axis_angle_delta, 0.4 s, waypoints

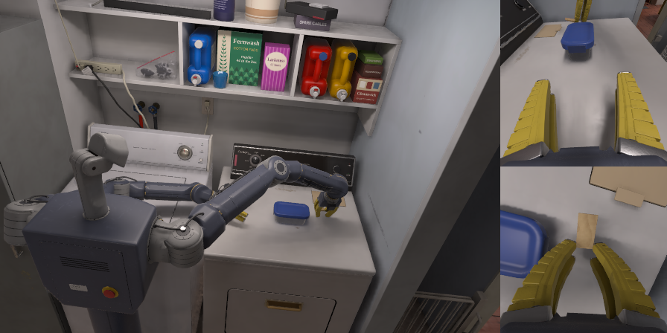R 631 -752 961, 33 6 -94, 18 -98 0, 26. L 577 -385 969, 11 -93 -34, -99 -13 3, 100. Camera -648 -434 2028, 83 3 -55, 10 -99 8

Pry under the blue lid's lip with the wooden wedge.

right position: -0.7 7.5 -1.0; rotation: 0.05 0.01 1.00 1.6; gripper: 2.2
left position: -0.4 -0.6 -0.5; rotation: 0.05 -1.00 0.00 1.8; gripper: 10.0
